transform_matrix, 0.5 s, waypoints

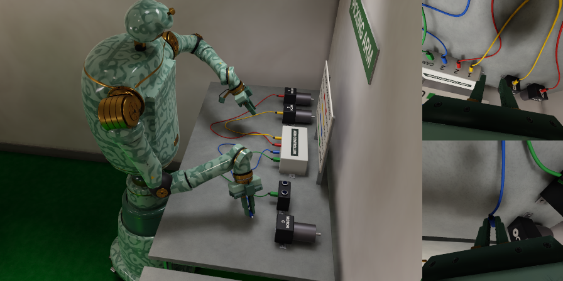R 466 -200 856, 25 -34 -91, 81 58 0, 12. L 417 332 937, 56 8 -82, -15 99 -1, 30. Base. Camera 522 -1164 1932, -15 77 -62, 98 19 -1
right matrix: -0.524 0.815 0.249 0.466 0.738 0.580 -0.344 -0.200 -0.425 0.004 -0.905 0.856; gripper: 0.012
left matrix: -0.815 -0.151 0.560 0.417 -0.129 0.989 0.079 0.332 -0.565 -0.008 -0.825 0.937; gripper: 0.030
base: 0.000 0.000 0.000

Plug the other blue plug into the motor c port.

right matrix: -0.864 0.294 0.409 0.493 0.276 0.956 -0.104 -0.190 -0.422 0.023 -0.906 0.876; gripper: 0.000
